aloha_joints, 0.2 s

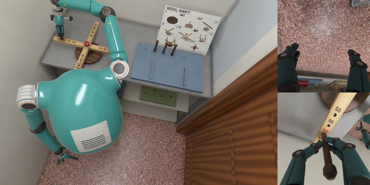R joints 137 38 -89 71 -58 81 59, 548 49 955, -7 22 -97, -100 -3 7, 6, tips 0 -10 144, 12 12 146, -12 14 146. L joints 23 21 -126 38 -20 -17 -131, -166 299 233, -27 -2 -96, -18 -98 7, 126, tips 0 75 145, 12 -74 147, -12 -74 147. Torso joints 353. Base. Camera -404 -72 1873, 37 -24 -90, -33 -94 11
[0.406, 0.364, -2.203, 0.665, -0.346, -0.291, -2.294, 1.00, 0.000, 0.075, 0.145, 0.012, -0.074, 0.147, -0.012, -0.074, 0.147, 2.398, 0.668, -1.553, 1.241, -1.015, 1.415, 1.032, 0.05, 0.000, -0.010, 0.144, 0.012, 0.012, 0.146, -0.012, 0.014, 0.146, 0.353, 0.000, 0.000, 0.000]

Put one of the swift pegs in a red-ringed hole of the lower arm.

[0.406, 0.364, -2.202, 0.665, -0.348, -0.290, -2.294, 1.00, 0.000, 0.075, 0.145, 0.012, -0.074, 0.147, -0.012, -0.074, 0.147, 2.386, 0.669, -1.557, 1.252, -1.023, 1.400, 1.035, 0.00, 0.000, 0.001, 0.139, 0.012, 0.003, 0.142, -0.012, 0.002, 0.141, 0.353, 0.000, 0.000, 0.000]
